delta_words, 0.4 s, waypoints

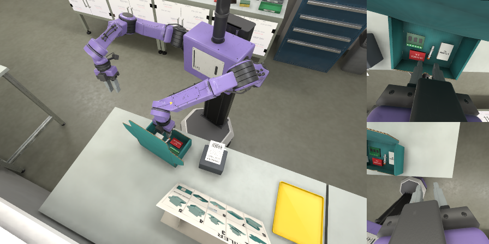R -369 712 625, 8 98 -21, -97 12 20, 30. L -109 826 428, -1 100 -1, -85 -1 53, 27. Base. Camera 958, -2 86 51, 100 2 0

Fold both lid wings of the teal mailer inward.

R right 30 up 2 near 61 tipnear 13 ccw 26 tipright 2 L right 85 up 43 near 61 tipnear 1 cw 27 tipleft 3 open 3 B500500500
